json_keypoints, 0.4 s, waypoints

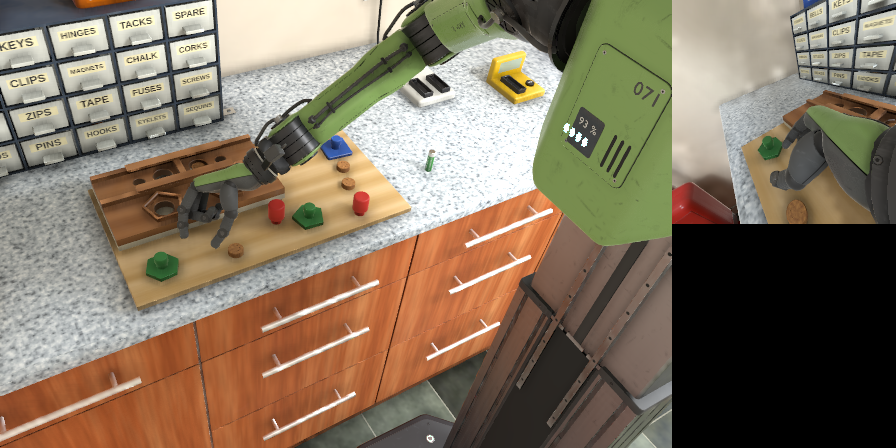R 385 -429 969, 52 50 -69, 69 -73 0, 25, tips 15 19 124, 15 75 125, 6 43 74, -10 40 66. Base. Camera 569 260 1722, -38 -59 -71, -88 47 8
{"arm": {"points": [322.3, -488.5, 1052.5, 369.5, -412.7, 969.3, 400.2, -445.2, 969.2], "thumb": [14.6, 19.4, 124.4], "index": [15.0, 74.9, 125.5], "middle": [6.1, 43.4, 73.9], "ring": [-10.0, 40.0, 65.6]}, "base": [0.0, 0.0, 0.000]}

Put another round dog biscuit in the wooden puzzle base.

{"arm": {"points": [288.1, -489.0, 1042.8, 324.8, -407.7, 959.6, 359.4, -435.5, 959.5], "thumb": [14.3, 19.2, 124.4], "index": [14.8, 75.0, 125.4], "middle": [6.6, 43.5, 74.2], "ring": [-10.0, 40.0, 65.7]}}
